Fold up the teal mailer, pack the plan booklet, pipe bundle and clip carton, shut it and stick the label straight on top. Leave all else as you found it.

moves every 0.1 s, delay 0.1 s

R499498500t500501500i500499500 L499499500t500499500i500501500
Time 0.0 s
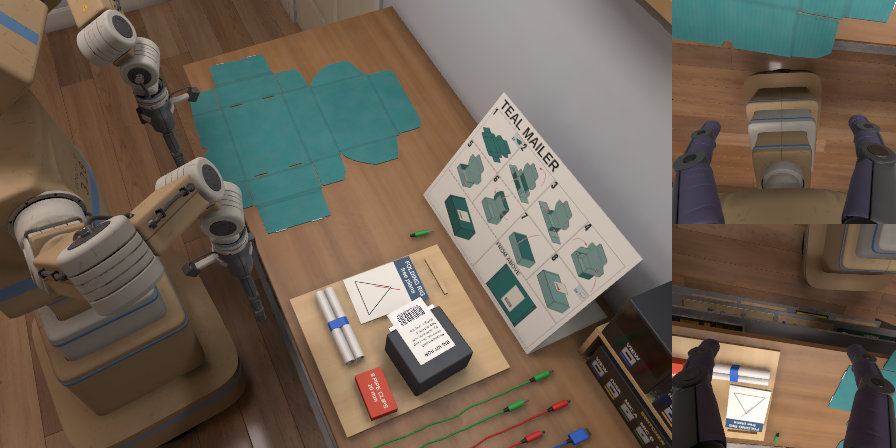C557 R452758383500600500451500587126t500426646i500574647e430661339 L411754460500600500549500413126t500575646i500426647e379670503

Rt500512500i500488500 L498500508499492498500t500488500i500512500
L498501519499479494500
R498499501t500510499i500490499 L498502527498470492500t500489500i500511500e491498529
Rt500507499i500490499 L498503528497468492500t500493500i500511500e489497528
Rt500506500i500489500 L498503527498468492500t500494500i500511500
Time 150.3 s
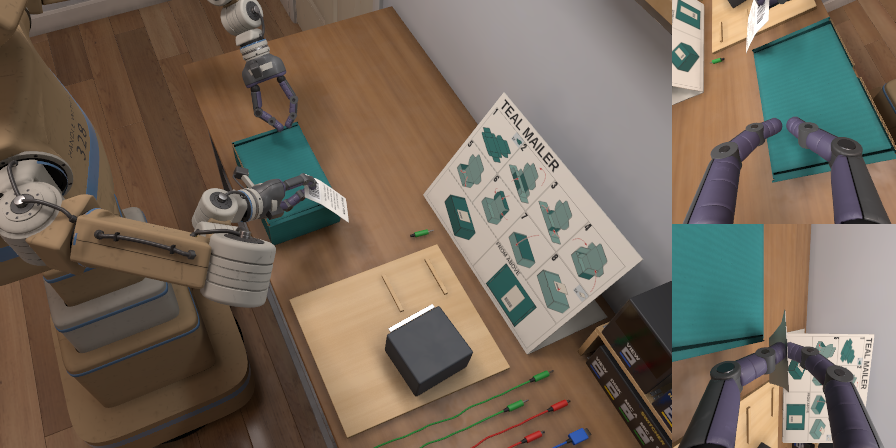C557 R480758438564547560547413518000t500496644i500506645e461694353 L468759481533572439406526479004t500511646i500491646e392702541

R454508531513477498500e486544488
R461507526511480499500e488532493
R477504514507488500500
hold
R498499500
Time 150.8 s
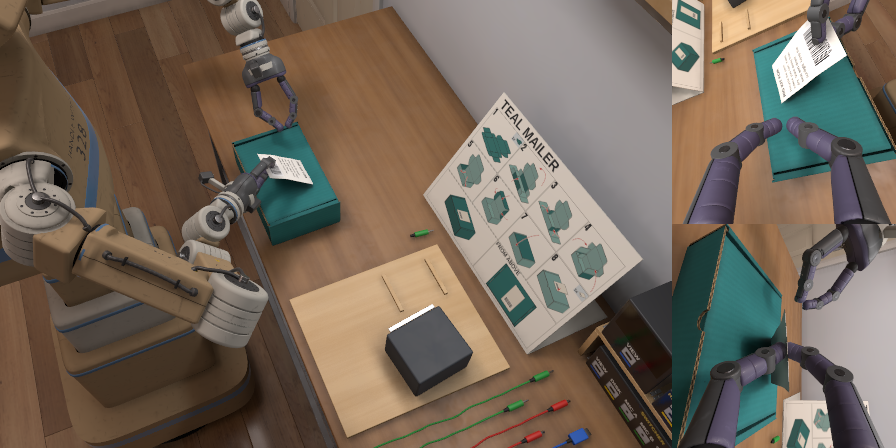C557 R461761452541534585539410517000t500496644i500506645e455712348 L468759481533572439406526479004t500511646i500491646e392702541

hold
R499502501502500498500 L502501493
R501510502506502494500e489527502 L510507475
R502516501507503495500e484534500 L517513458
R500517498502502504500e488519495 L520515452
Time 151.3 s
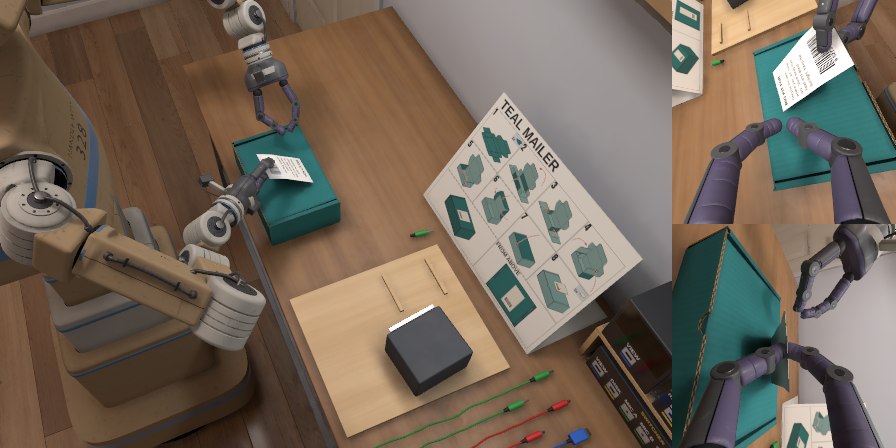C557 R461763453541528587536408512000t500496644i500506645e453717348 L470761477533572439406526480004t500511646i500490646e395703537

R497513498496501513500e500496494 L517512459
R498508500493500518500 L508505478
R499503502492500518500 L501501494
R500501502492500518500 L498499501500499499500
R501501501492499518500
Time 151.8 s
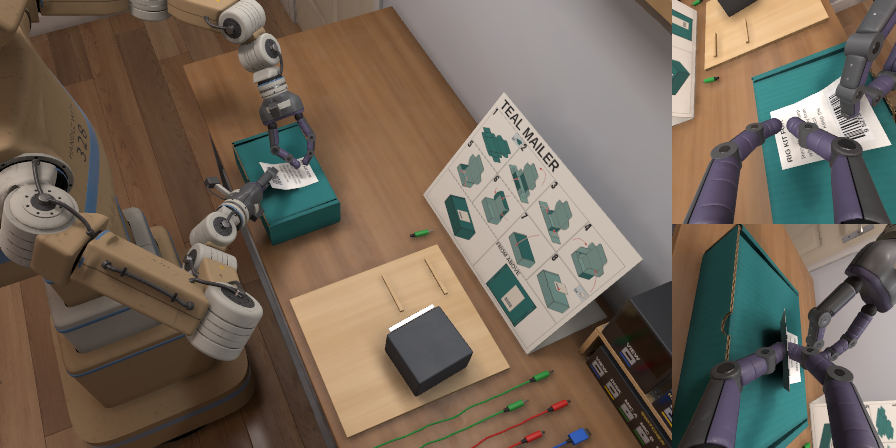C557 R461770453536540584555418516000t500496644i500506645e453716346 L477766461533572439405526480004t500511646i500490646e402704521

R501501501492499519500
R501501500492500516500
R500500500495500509500
R499499500
Rt500526483i500458466
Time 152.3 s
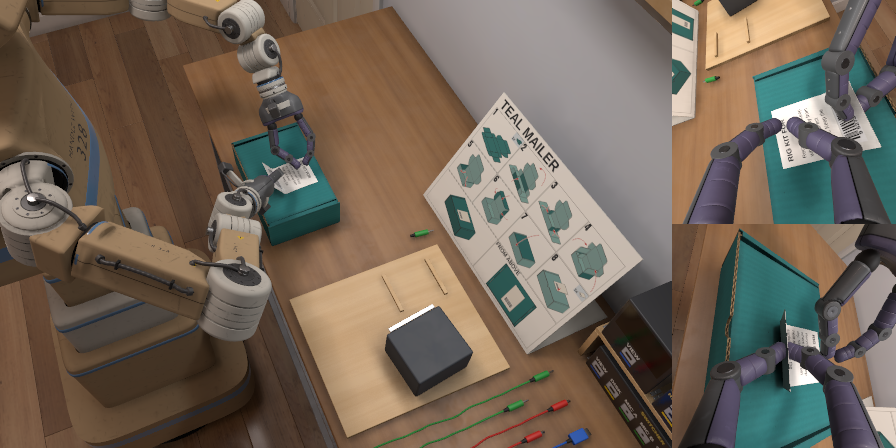C557 R462771453522558578575438524000t500496644i500506645e458704348 L477766461533572439406526479004t500511646i500490646e402705522

hold
L496502500
L490512497
L487518496
L491516498
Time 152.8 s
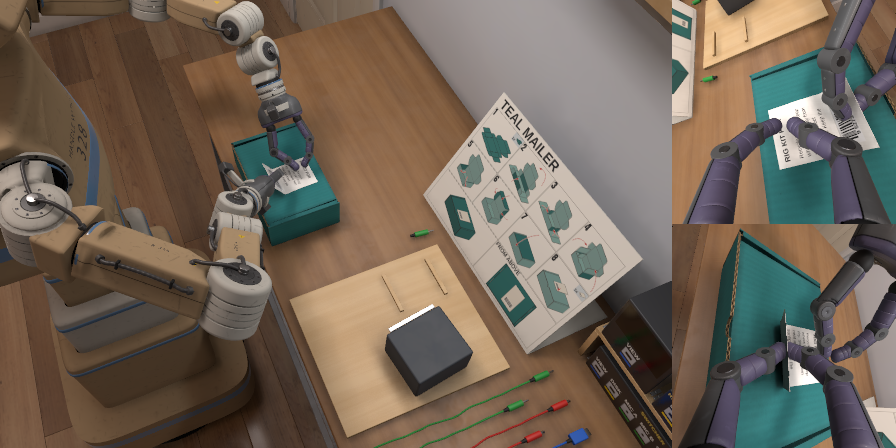C557 R462771453522558578575439525000t500496644i500506645e458704348 L476769460533572439406526479004t500511646i500490646e401707523

L496509500
L498505501
hold
Lt500503501
Lt500504502
R499498501499500500500t500516491i500472482
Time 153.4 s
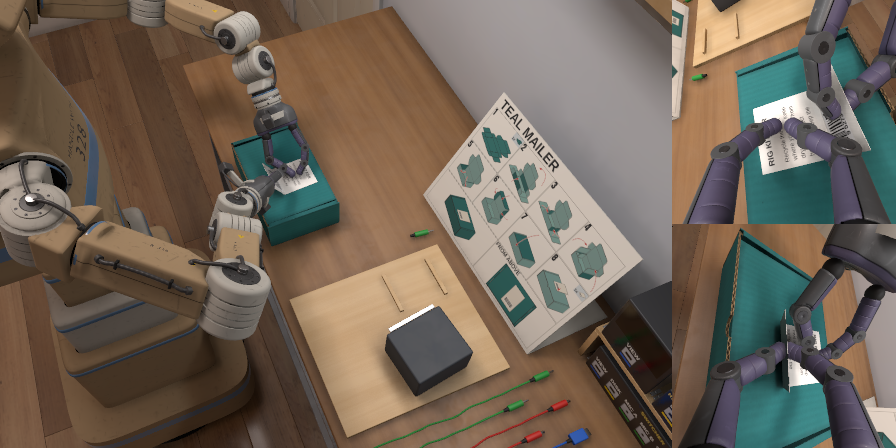C557 R461772453522558578575439525000t500496644i500506645e458704348 L474773459533571438406526479001t500508645i500490646e400710523

R499497501499500502500t500503499i500494498 Lt500505502
R500497501498500504500t500498500i500501500
R500497501498500505500t500496500i500504500 Lt500505503
R499498501498500505500t500494500i500506500 Lt500506503
R499498501498500505500t500492501i500507500
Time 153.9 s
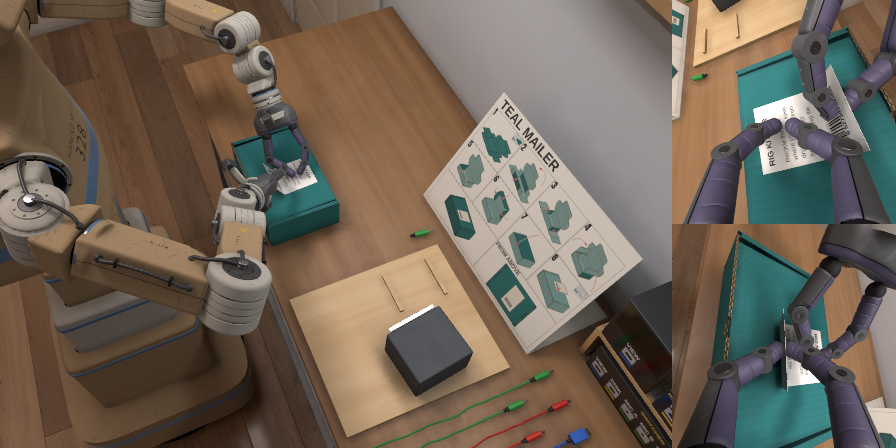C557 R462771453519561577578443526000t500493644i500508646e459702349 L474773459533571438406526479002t500509645i500490646e400710523

R500498501497500505500t500491502e504489507 L499504501t500506503
R500498501497500505500t500492502
R500498501498500505500t500493502 Lt500507503
R500498502498500505500i500500501 Lt500507503
R497498501498500504500
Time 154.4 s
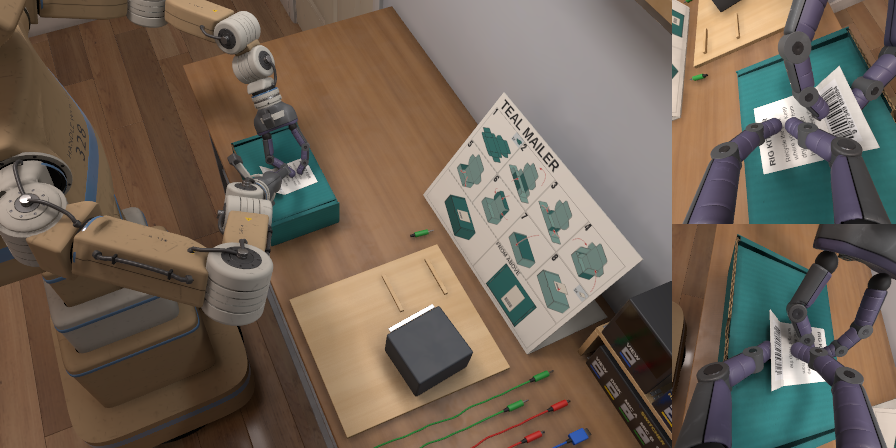C557 R462771453513566574583452528015t500483646i500514646e460698351 L474772460533571438406526479002t500509645i500490646e400710523

R490498498 Lt500508503
R483498495
R479497493t500499501 Lt500507503
R479496494
R485496496t500499500
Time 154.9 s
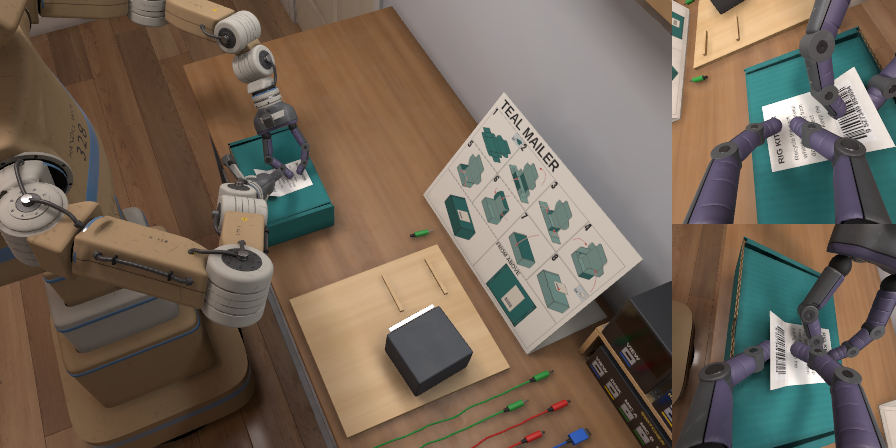C557 R458771451513567573584454528014t500483647i500514647e460697350 L474772459533571438406526479008t500515647i500490646e400709523

Lt500502502
Lt500502502
Rt500499499 Lt500502502
Rt500500499 L500508503t500502501
L500511503t500501501
R496498498 L501512503
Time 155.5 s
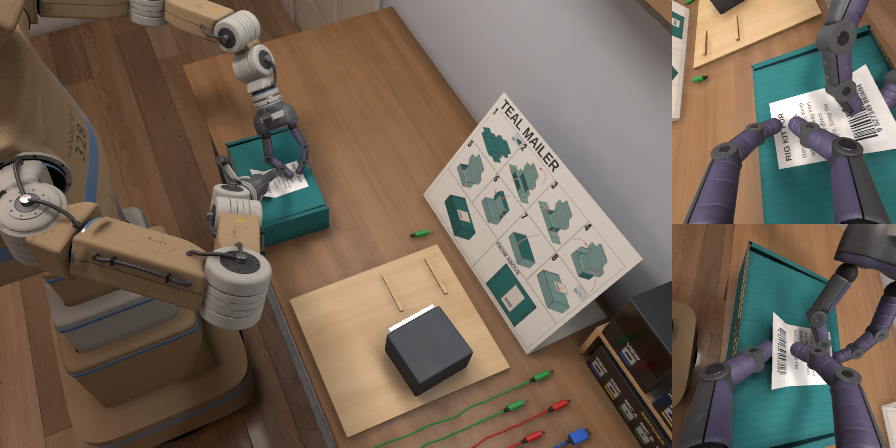C557 R456770450512567573584454528015t500483647i500514647e459698350 L473772459533571438406526479006t500513647i500490646e400709523

R492498497 L501512503
R489497496
R486495495 Lt500502502
R485494494
R484494494 Lt500507503
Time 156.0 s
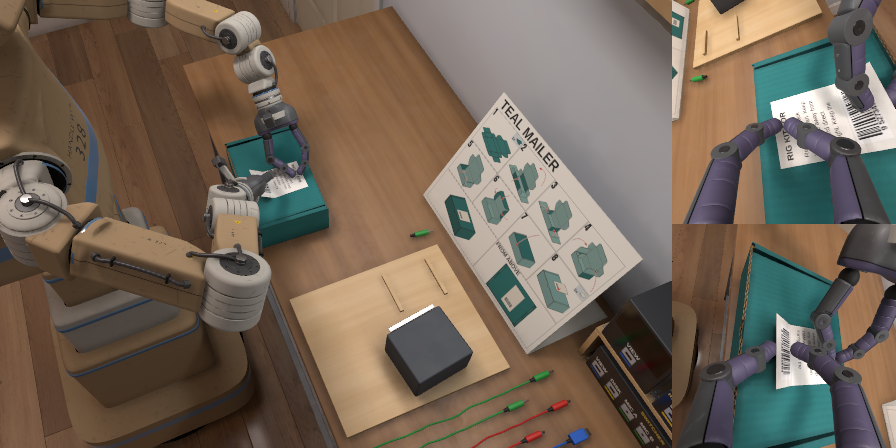C557 R454770450513567573584454528013t500485646i500514647e459698349 L474772459533571437406525479001t500508645i500490646e400710522

R486495495t500499500 Lt500509504
Rt500501500 Lt500511504
Lt500513505
Lt500514505
Lt500515506
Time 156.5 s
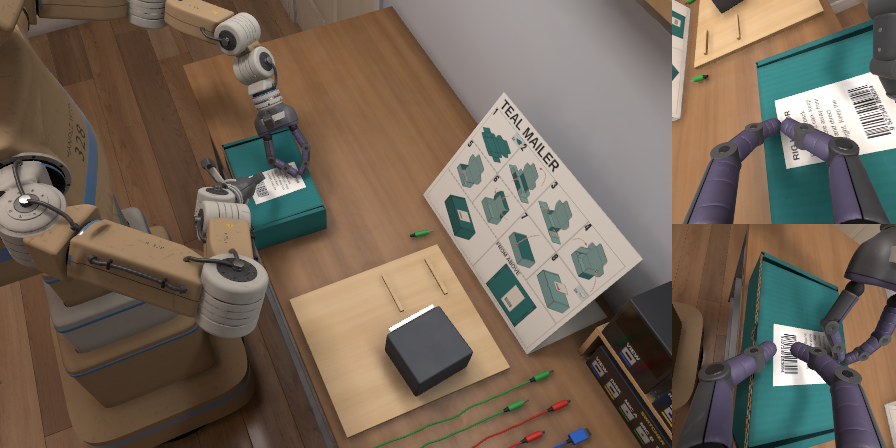C557 R449769447511567573584454528013t500485646i500514647e459698347 L474773459534571438406527479000t500505644i500490647e400710522

R500494498t500491500i500510500e501492499 L498504503t500516506
R503481493501500498500t500479500i500521500 L497492503t500517506
R509473485502500495500t500478500i500522500 L491484500t500517506e500490510
R518474473504501489500t500486500 L479486492501502500500
R525479465506501485500 L470492488500503500500t500495498
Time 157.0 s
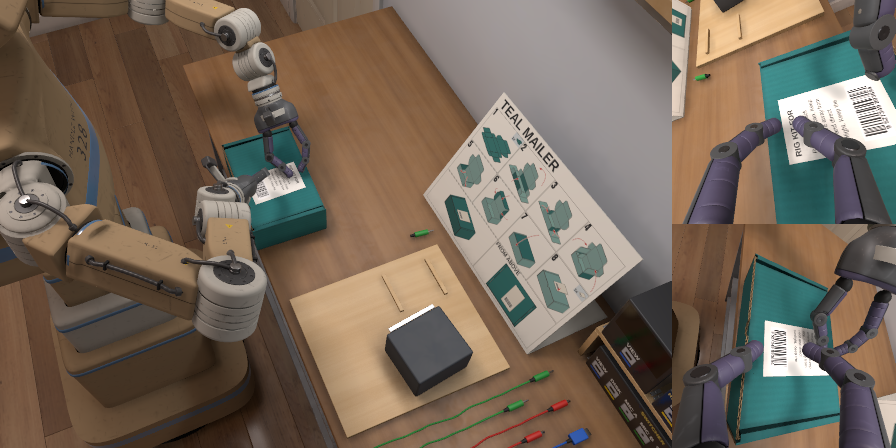C557 R452763444514565574583451528047t500467646i500530647e457693342 L474770460533572439406526479014t500520649i500490647e400708525

R528484461507501483500 L466497486500503500500t500489496
R528487461507502482500 L467500487
R526490460507502482500 L472503490499502500500t500494498
R524491459507502482500 L479506493499502500500
R524492459507502482500 L488510496t500499500
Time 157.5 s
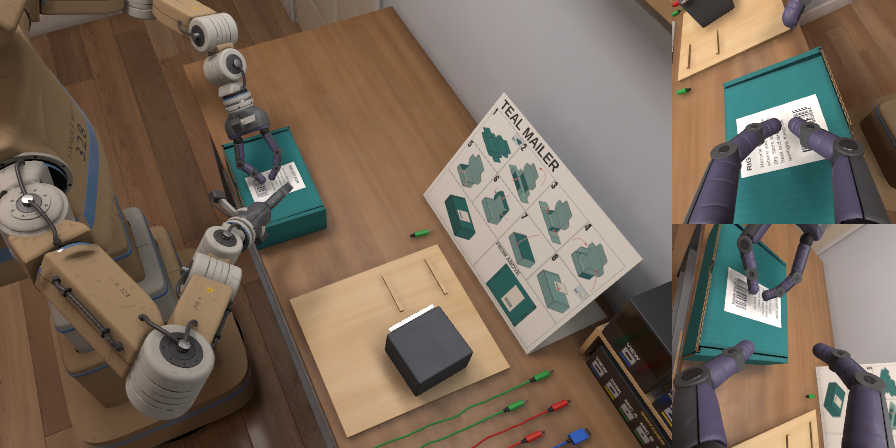C557 R465755426531551580567429520059t500462646i500537647e439695317 L459769453532572438405527483006t500512646i500490647e395713532

R520494464506502484500 L494511498
R510497481503501491500
L499501501
R499499500
hold
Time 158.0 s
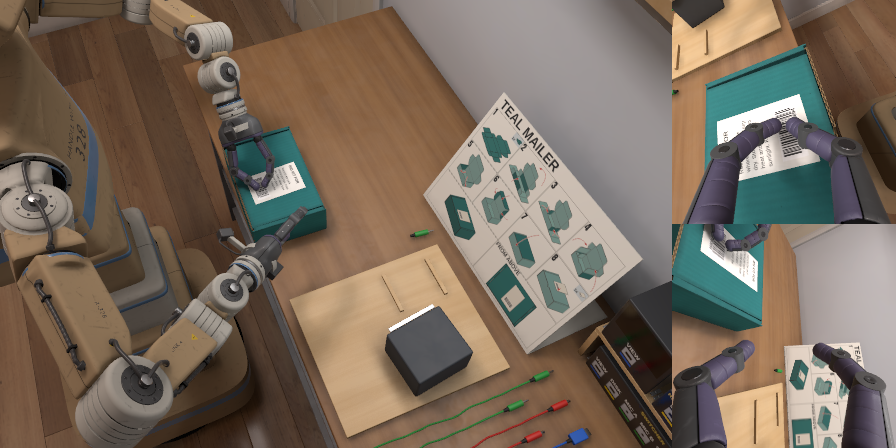C557 R475752410543535583549413511059t500462646i500537647e429695309 L455773451531572437405526484004t500510646i500490647e393715533

hold
R499499501
Lt500502501
hold
R499498501
R499498502
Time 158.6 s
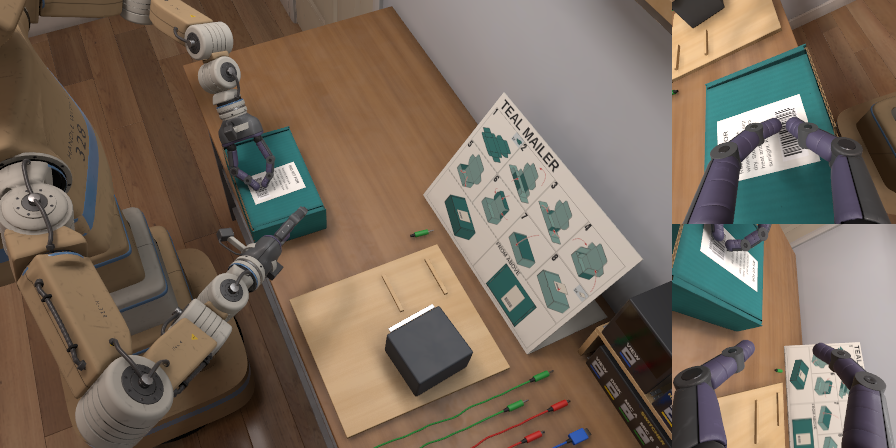C557 R475752410543535583549413511059t500462646i500537647e429695309 L455773452531572437405526484004t500510646i500490647e393716532

hold
R499499501
Lt500502501
L499499501t500506501i500496500
L498488503t500520500i500484500
L497475506t500525500i500483500
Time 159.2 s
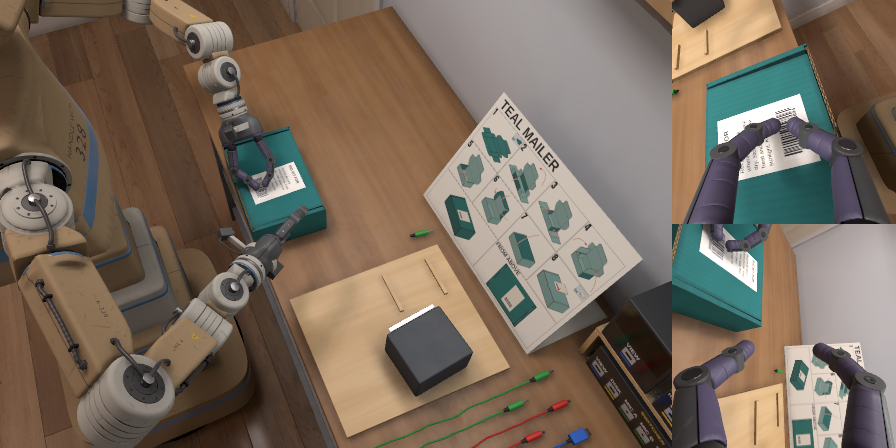C557 R475752411543535583549413511059t500462646i500537647e430695309 L455772452530572437405526484008t500513646i500488646e393715533

L493470519t500515499e497481518
L487474534500501500500t500502500i500493500
L483479544
L482480546t500497500
L482481546
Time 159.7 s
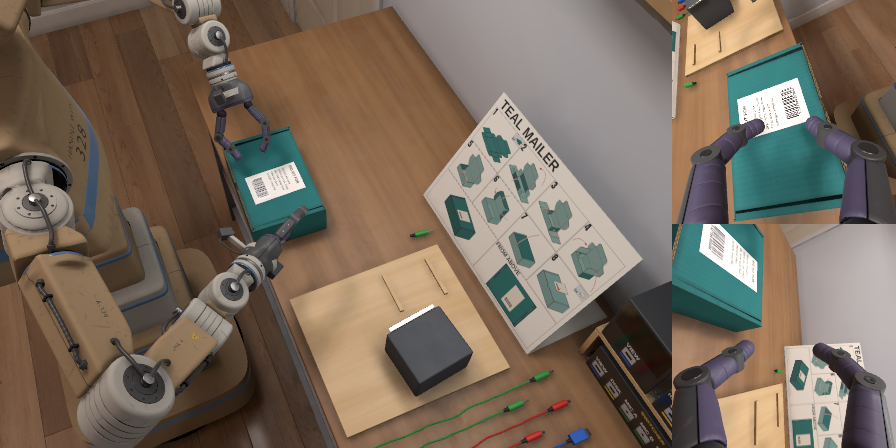C557 R475752411543535583549413511059t500462646i500537647e429695309 L450760467531572438405527484041t500530646i500472647e388708544

L482482547
L483481547
L483481545
L488487532
L494494514
